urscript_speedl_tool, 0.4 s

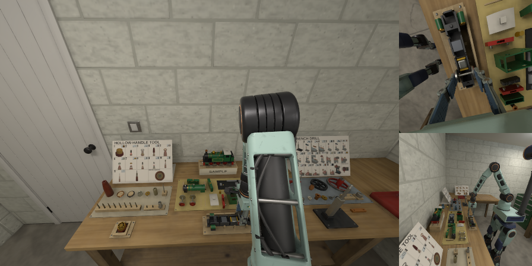R 206 686 390, 0 100 2, -3 -2 100, 48. Base. Camera 759, 0 48 88, 100 0 0

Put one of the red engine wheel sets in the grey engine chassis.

speedl(in_tool([0.000, 0.000, 0.015, 0.00, 0.00, 0.00]), a=5)
rq_move(184)
set_base([0.000, 0.000, 0.000])
